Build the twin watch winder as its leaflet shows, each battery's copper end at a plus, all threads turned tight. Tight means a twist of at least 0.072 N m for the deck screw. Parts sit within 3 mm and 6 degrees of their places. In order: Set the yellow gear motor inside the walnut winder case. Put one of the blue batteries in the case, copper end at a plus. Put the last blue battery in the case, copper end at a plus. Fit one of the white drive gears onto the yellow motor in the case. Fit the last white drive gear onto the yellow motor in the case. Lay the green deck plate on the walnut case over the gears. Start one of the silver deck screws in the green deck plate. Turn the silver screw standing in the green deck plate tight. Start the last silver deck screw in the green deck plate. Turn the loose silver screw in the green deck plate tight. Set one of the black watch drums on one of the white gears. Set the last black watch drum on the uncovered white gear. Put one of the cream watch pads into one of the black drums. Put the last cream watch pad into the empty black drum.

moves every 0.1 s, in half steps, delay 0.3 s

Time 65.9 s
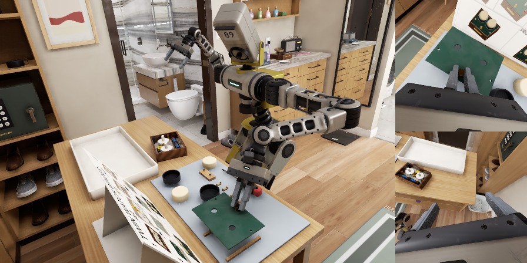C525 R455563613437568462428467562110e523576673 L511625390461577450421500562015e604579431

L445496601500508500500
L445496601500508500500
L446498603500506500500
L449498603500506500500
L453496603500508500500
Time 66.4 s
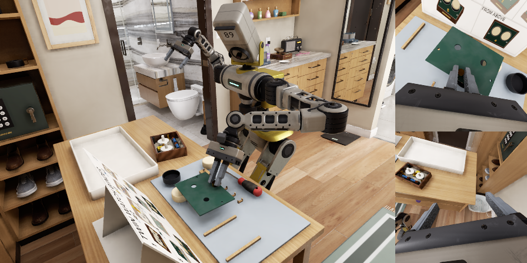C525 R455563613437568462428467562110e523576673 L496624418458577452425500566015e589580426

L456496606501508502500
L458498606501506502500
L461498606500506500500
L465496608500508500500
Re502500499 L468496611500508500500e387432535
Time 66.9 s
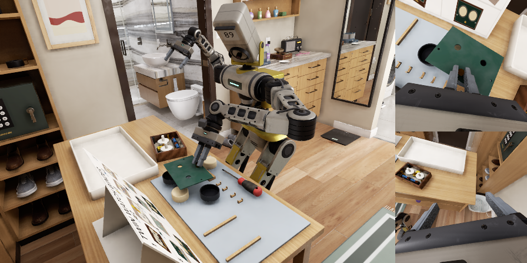C525 R455563613437568462428467562110e523576673 L484623444455577455429500570015e568582424

L471496612500508500500e389424546
L472494608500506500500
L473500612502506499500
L473496612501506502500e403486578
L475496614501508502500e415458586
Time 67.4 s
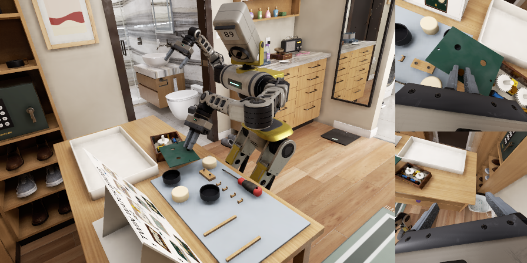C525 R455563613437568462428467562110e522576673 L475623474452577457434501575015e538575432

L475498608500508500500e428452589
L481506583500506500500e448478573
L487510555
L494508528501502502500
hold
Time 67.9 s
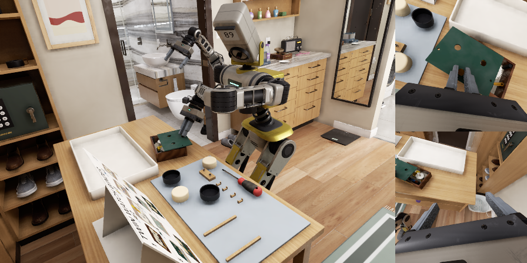C525 R455563613437568462428467562110e522577673 L468622504450577460438501579015e513568454

hold
hold
hold
hold
hold
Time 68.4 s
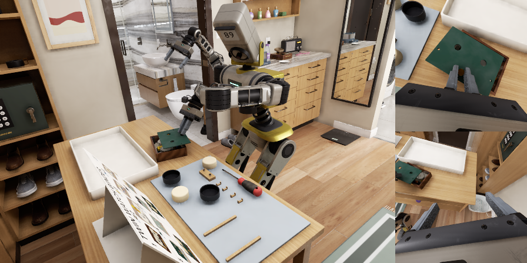C525 R455563613437568462428467562110e522577673 L467624509449577461439500579015e508569461

L483500508499500498500
L468502517498500497500
L463504521498500494500
L466504519498500494500
L479512512
L492522503
L500524500
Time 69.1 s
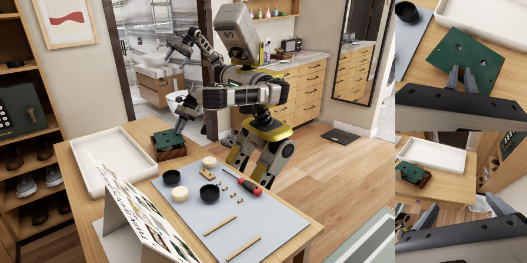C525 R455563613437568462428467562110e522577673 L460624513452578460439503579015e506569465

L500518500
L497510502
L494504502
L497502502500500503500
L498504501501500504500
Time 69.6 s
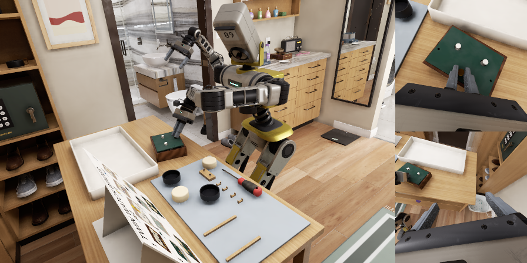C525 R455563613437568462428467562110e522577673 L458629514453578460439504579015e504572468

L498506501502500506500
L500508500502500506500
L502506499
L502504499500500503500
hold
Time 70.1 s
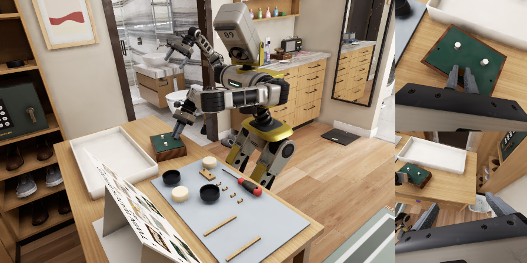C525 R455563613437568462428467562110e522577673 L458631514450577460439501579015e504573468

hold
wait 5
L500502500502500499515
hold
L499500498
L500498500
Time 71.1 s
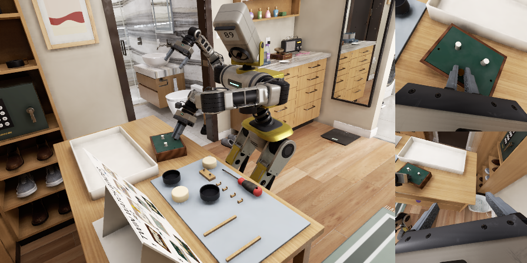C525 R455563613437568462428467562110e522577673 L458632514449576461439500579027e504574467

hold
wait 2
L502474496
L507454487502498499500
L524464453512482493500
L543486418526464487500
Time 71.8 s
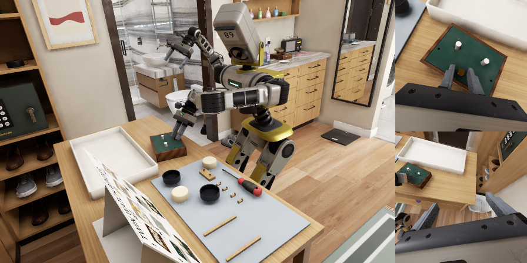C525 R455563613437568462428467562110e522577673 L458631514449577461439500579030e504573467

L554500400532456485500e564510407
L557502397532456485500e577512407
L558502399530456484500e586516412
L558504399532456483497e595516421
L555502399533454484500e600514432
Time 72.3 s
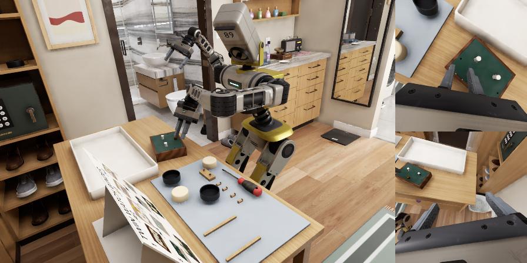C525 R455563613437568462428467562110e522577673 L466625498464586464423493563030e514572451

L555502401532456485500e601514444
L555502401530456484500e600512455
L551502407529458485497
L539512429521468488500
L526520455514480492500
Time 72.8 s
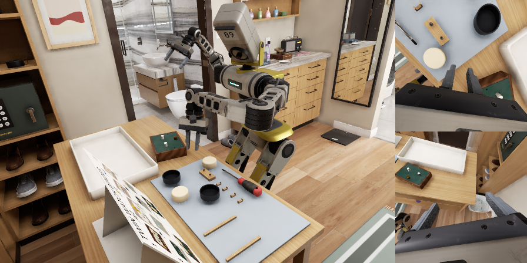C525 R455563613437567462428467562110e522577673 L482625470489598483403493523027e541576431

L511514479506490495500
hold
L500500500
hold
hold
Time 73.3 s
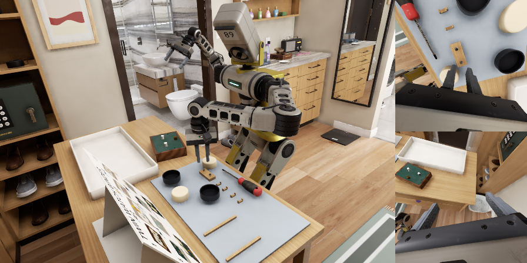C525 R455563613437568462428467562110e522576673 L491628454500600500400500496024e557579425

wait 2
L499518498
L500536497
L502542496
L502536499
L500528500
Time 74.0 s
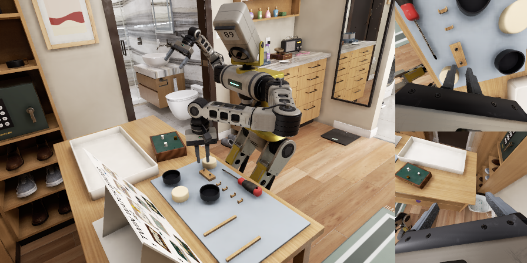C525 R455563613437568462428467562110e522576673 L491631454500600500400500497024e557580425

L500520500
hold
L500502500
L500500500501500502476
hold
